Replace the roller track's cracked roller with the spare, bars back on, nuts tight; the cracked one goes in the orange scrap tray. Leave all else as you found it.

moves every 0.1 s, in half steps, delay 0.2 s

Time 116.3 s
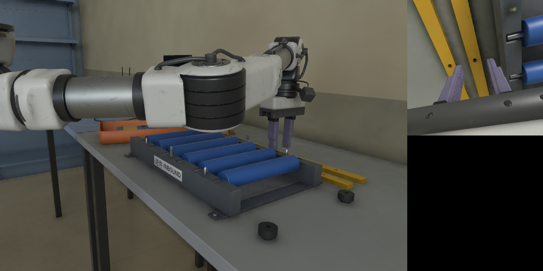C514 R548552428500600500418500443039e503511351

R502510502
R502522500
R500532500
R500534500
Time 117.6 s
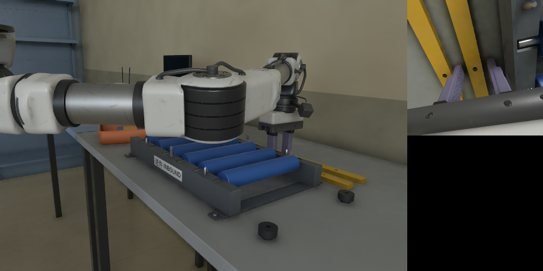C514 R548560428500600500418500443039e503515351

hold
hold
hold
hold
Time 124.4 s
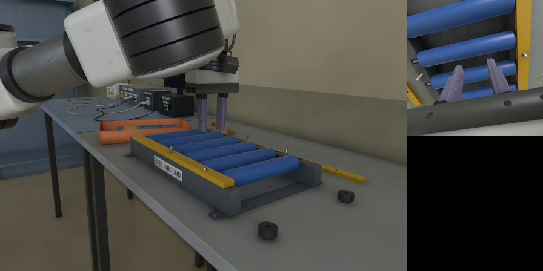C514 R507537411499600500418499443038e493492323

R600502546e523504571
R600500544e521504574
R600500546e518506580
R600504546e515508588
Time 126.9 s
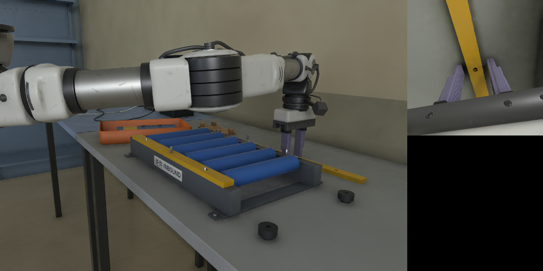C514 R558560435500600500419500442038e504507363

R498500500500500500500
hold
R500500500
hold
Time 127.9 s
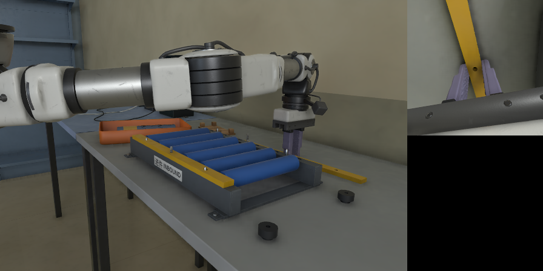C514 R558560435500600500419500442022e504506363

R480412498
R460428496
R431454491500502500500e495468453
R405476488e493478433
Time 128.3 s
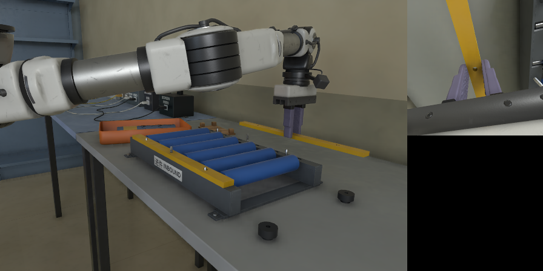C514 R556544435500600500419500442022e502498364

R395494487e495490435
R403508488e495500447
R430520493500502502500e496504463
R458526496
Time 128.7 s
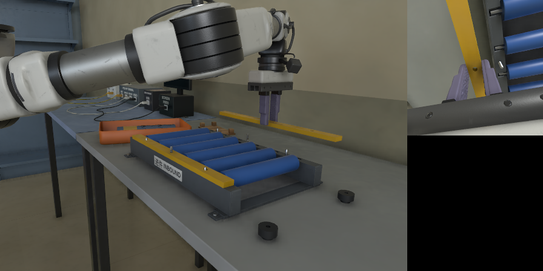C514 R539537433501600500418501443022e501493352

R482518498
hold
R500500500
hold
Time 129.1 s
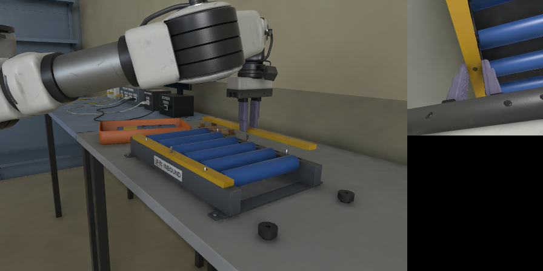C514 R528541432500600500418500443022e501495346

R500500500
R500502500
R500506500500498500500
R500510500
R500510500
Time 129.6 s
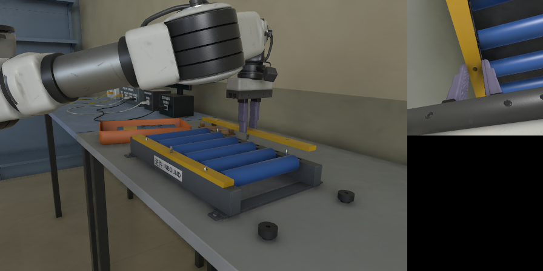C514 R528542432500600500418500443022e501495346

R500508500
R500506500
R500508500
R500508500
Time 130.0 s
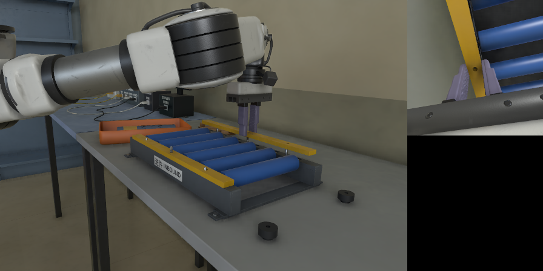C514 R528544432500600500418500443022e501496346

R498508500
R498508500
R500510500
R502510500
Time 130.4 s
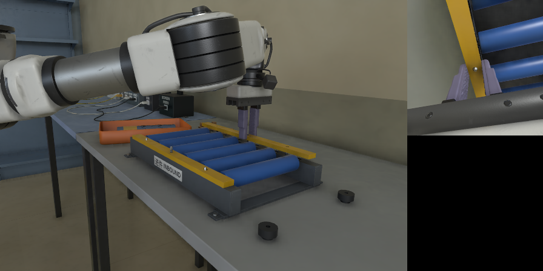C514 R528546432500600500418500443022e501497346

R500508500
R500508500
hold
hold
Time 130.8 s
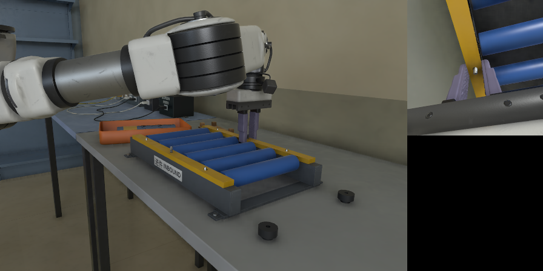C514 R528548432500600500418500443022e501499346

R500500500
hold
hold
hold
R500498500
hold
hold
hold
R500500500500500500513
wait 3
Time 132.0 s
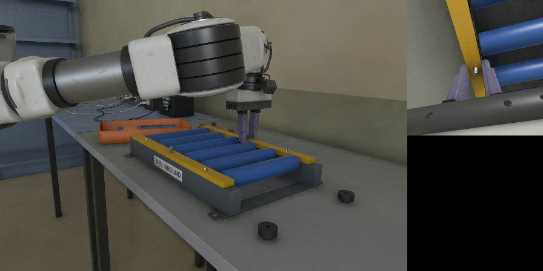C514 R528549432500600500418500443022e501499346

hold
hold
R500496500
R500482500
R500466500
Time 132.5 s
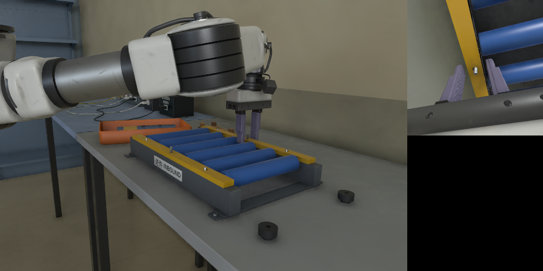C514 R528548432500600500418500443035e501499346

R503456494500494500500
R510456485500484500507
R526466460500472500500e492486475
R541478438500466502500e490494459
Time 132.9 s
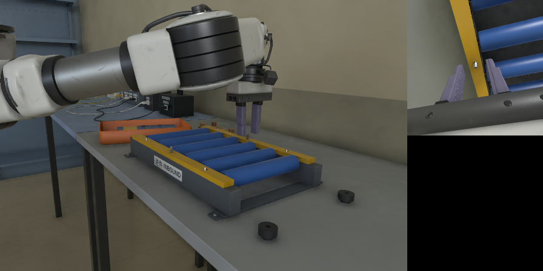C514 R528542431500600500419500441035e501497346

R552490421500462502500e489504449
R557498413500460500500e491510451
R557500409500460500500e489512451
R557500409500460500500e489510455
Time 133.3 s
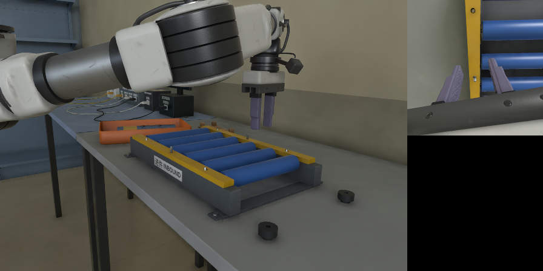C514 R536537420500600500435500424042e499495339

R559500412500460500500e488508461
R559500412498460500500e489508467
R557502411498460500500e489504471
R557502411500460500500
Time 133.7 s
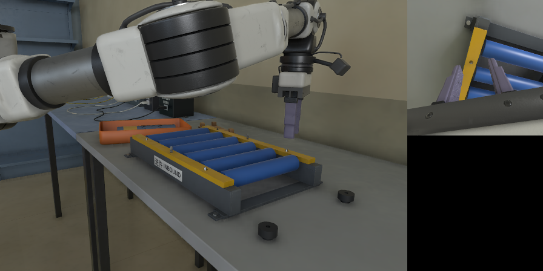C514 R549537401500600500460500409042e497498329

R553508417500460500500
R546520428500460500500
R534540447498462500500
R521556468498464500500e497524488
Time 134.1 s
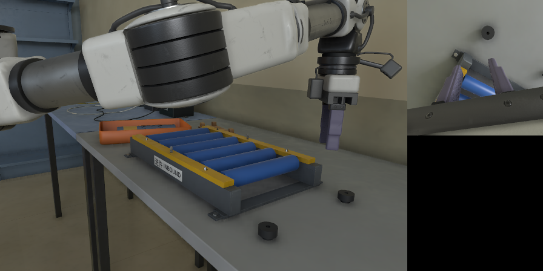C514 R561538382500600501488500401042e495499324

R509556487500472500500e501522492
R502544496500480500500
R500522500
hold
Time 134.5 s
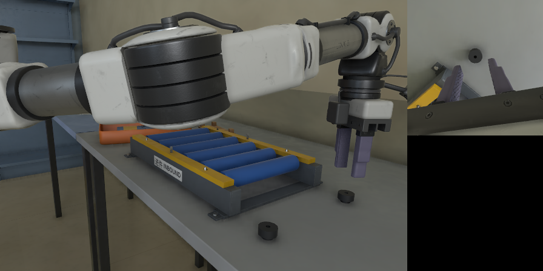C514 R566548375500600500513500401042e494505321

R500500500
hold
R500502500500502500500
R500510500500508500500
R500520500500514500500
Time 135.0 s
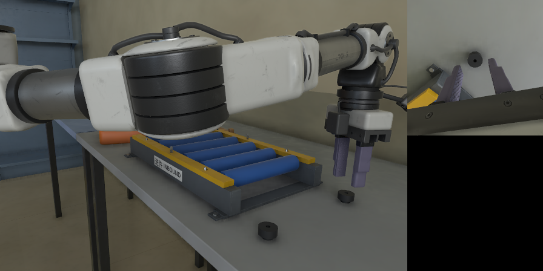C514 R566551374500600500517500401042e494506321

R500530500500520500500
R500534500500524500500
R500530500500518500500
R500524500500510500500
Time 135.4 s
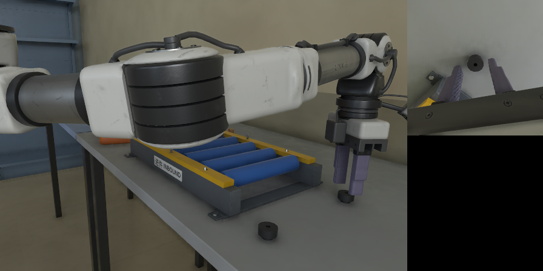C514 R566555375500600500506500400042e494508320

hold
R500504500
R500500500500500500478
hold
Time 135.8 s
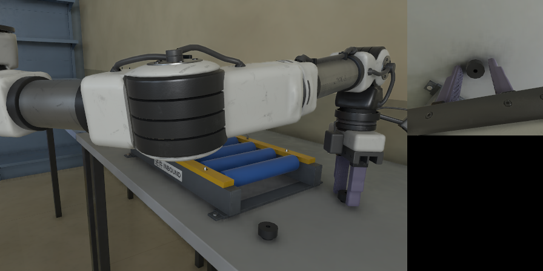C514 R566560374500600500499500400042e494511320

hold
hold
hold
hold
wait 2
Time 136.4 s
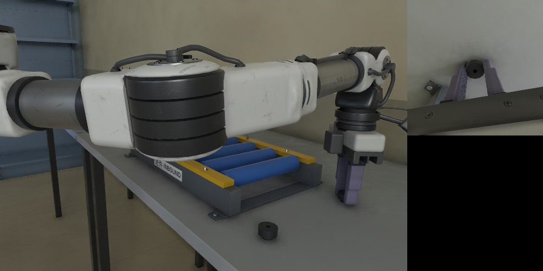C514 R566560375500600500498500400027e494511320

R500480500500496500500
R500458500500490500500e498470502
R500430502500484500500
R497414506500478500500
R486418523500472500500
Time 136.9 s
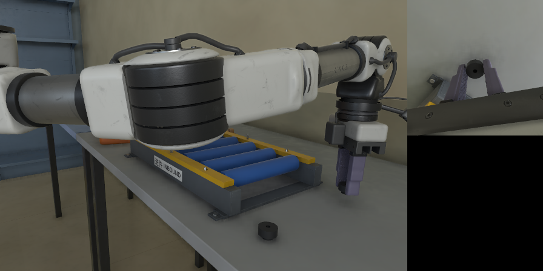C514 R566554374500600500503500400027e494509320

R472436541500470500500
R457462568500470500500e504478517
R445482585500470500500e508486521
R438494594500470502500e509492527
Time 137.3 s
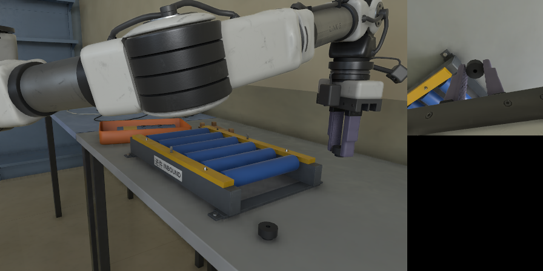C514 R562538381500600500523500403027e495501323

R438500596500470502500e513500533
R438500596500470500500e514502538
R438500596502470500500e514502540
R438500596502470500500e515500548
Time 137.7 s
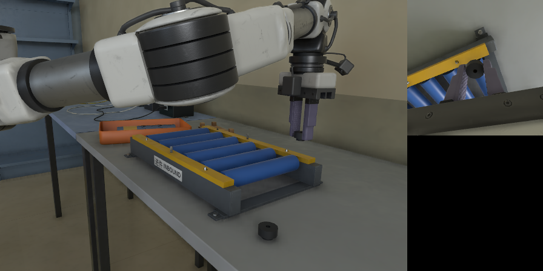C514 R549537400500600499544499410027e497499329

R438500596500472502500e515500554
R440504592500472500500e514500558
R445508583500472500500e511504551
R462518558500476500500e508506539
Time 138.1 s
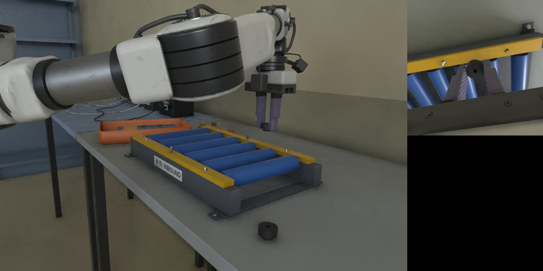C514 R535537421500600500563500422027e500499339

R479524532500484502500
R493518513502492500500
R498506504
R500500500500500500500
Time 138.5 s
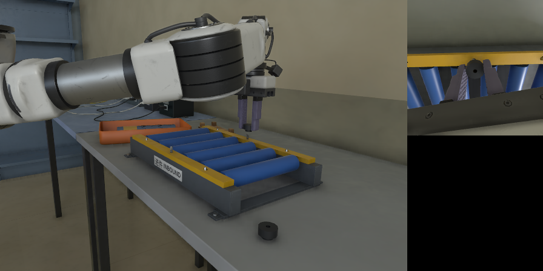C514 R528541431500600500574500432027e502500347

hold
R500500500
hold
R500502498
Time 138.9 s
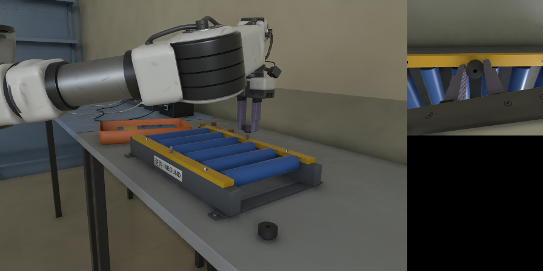C514 R528541432500600500574500433027e502501347

R500506498
R500510498
R500510500
R500510500
R500512500
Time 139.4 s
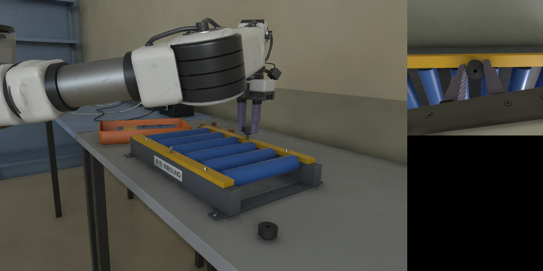C514 R528542431500600500574500433027e502502347

R500510500
R500508500
R500506498
hold
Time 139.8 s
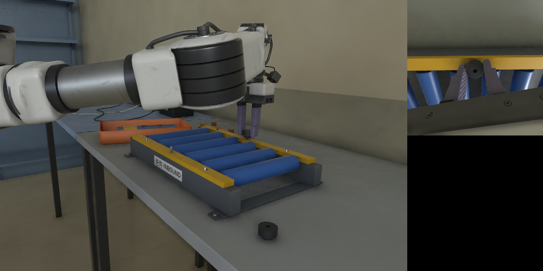C514 R528545432500600500574500433027e502503347

hold
R500504498500542500505e498496496
R500504498500586500500
R500504498500606500500e498488498
R500504498500608498500
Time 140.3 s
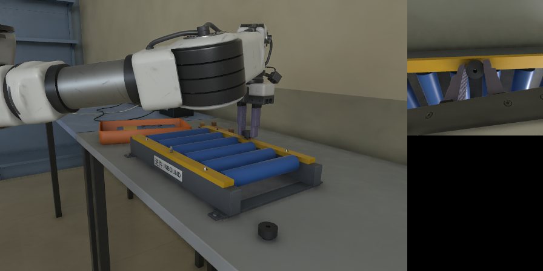C514 R528545432500600500566500425027e502503347

R500504498500610498500e497488494
R500504498500610498500
R500502498500608498500e496486496
R500502498500608498500
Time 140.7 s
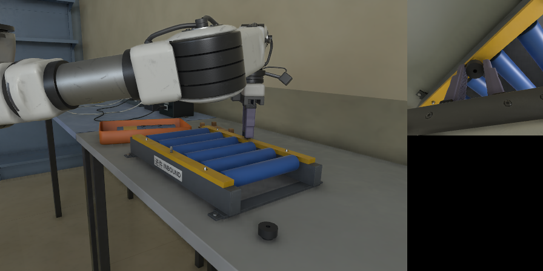C514 R528545432500600500495500400027e502500346

R500502498500610498500e496484496
R500502498500610498500
R500502498500608496500e496482498
R500502498500608496500
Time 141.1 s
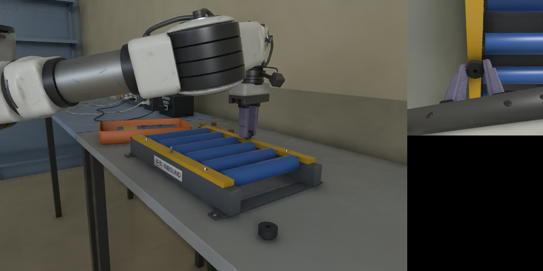C514 R528545432499600500426499433027e501498346

R500502498500608496500e494480495
R500502498500610498500
R500502498500610498500e494478499
R500502498500608498500
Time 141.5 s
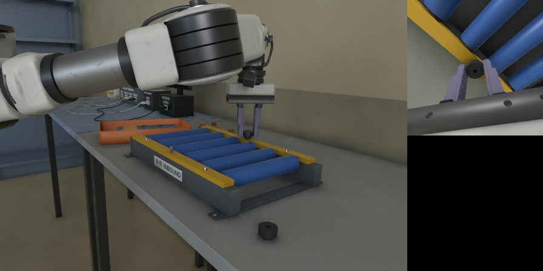C514 R528545432499600500400499504027e500494346

R500502498500608498500e494476499
R500502498498608496500
R500502498498608496500e492474501
R500502498500608498500
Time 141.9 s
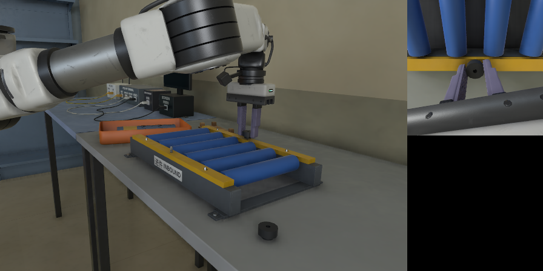C514 R528545432499600501432499574027e499491346

R500502498500608498500
R500502498498608498500e500500500
R500502500500608498500
R500502500500608498500
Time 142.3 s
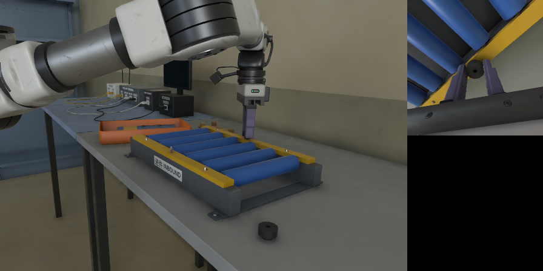C514 R528545432499600501504499600027e498487346

R500502498500608498500e502502500
R500502498500608498500
R500502500500608498500
R500502500500600498510e492478503
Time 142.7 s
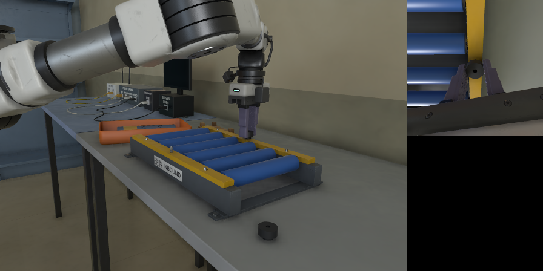C514 R528545432499600500574500567027e498487346

R502502500500566498507
R502502498498520498500
R500502500498460498500
R500502500498412500500e506518497
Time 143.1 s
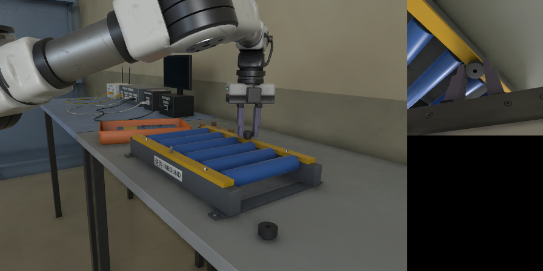C514 R528545432499600500600501507027e497484347

R500500500500392500500
R502498500500388500500e506522497
R500500500498388500500
R500500500498388502500e506520501
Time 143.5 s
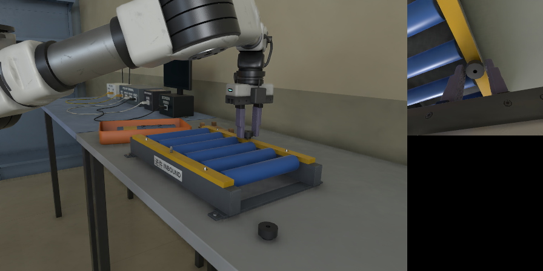C514 R528545432500600500584500554034e499488346

R500500500500388502500
R500500500500388502500e504518498
R500500500498388500500
R500500500498388500500e504514502
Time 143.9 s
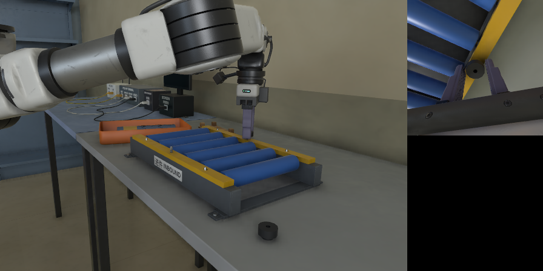C514 R528545432500600500518500598034e500492346

R500500500500386502500
R500500500500386502500e504516500
R500500500500388502500
R500500502498388500500e502514500
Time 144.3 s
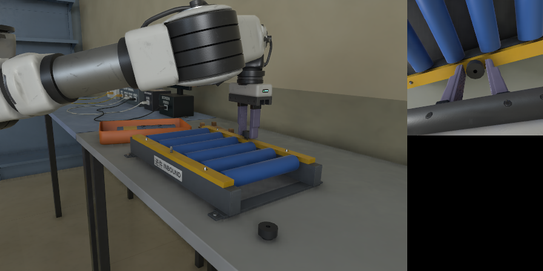C514 R528545431500600500440500580034e501496346

R500500500498388500500
R500500500498388502500e502510502
R500500500500388502500
R500500500500388502500e502508502
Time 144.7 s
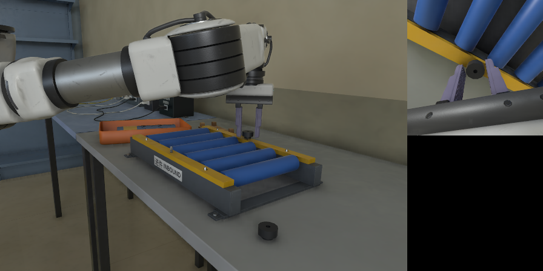C514 R528545432500600500401500511034e502500346

R500500500500388500500
R500500500500388500500e502508502
R498500500498388500500
R500500500498388502500e502508504
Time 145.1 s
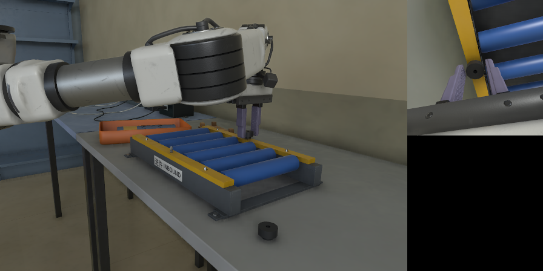C514 R528545431500600500424500435034e502502346

R500500502500386502500
R500500500500388502500e500506498
R500500500500388500500e497484494
R500500500500388500500e496478496
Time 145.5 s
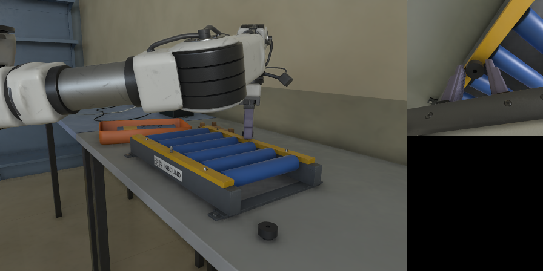C514 R528545432500600500496500400034e502504347

R500500500500388500500
R500500500500394502488e502506502
R500500500500432502500
R500500500498472500500
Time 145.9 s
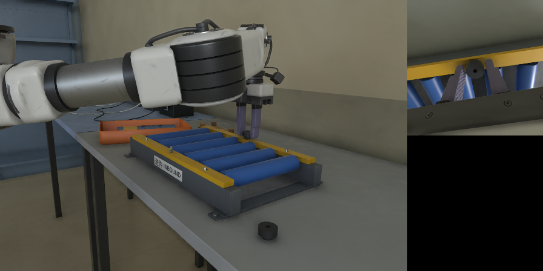C514 R528545432500600500570500429034e502502346

hold
R500500500
hold
hold
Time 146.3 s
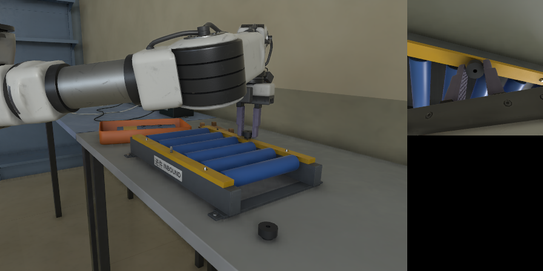C514 R528545432500600500589500454027e502503347

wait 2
R500500500500546498500
R500500500500592498500e498492498
R500500500500610498500
R500500500500612498500e496484496
R500500500500612498500
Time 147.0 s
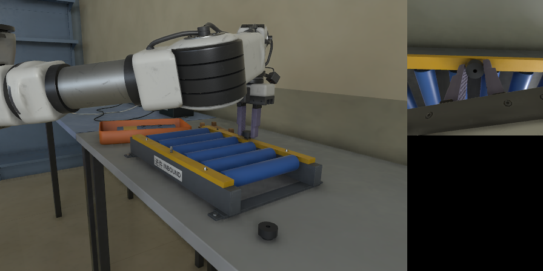C514 R528545432500600500570500428027e502502347

R500500500500612498500e496484496
R500500500500612496500
R500500500500612496500e496482498
R500500500500612498500
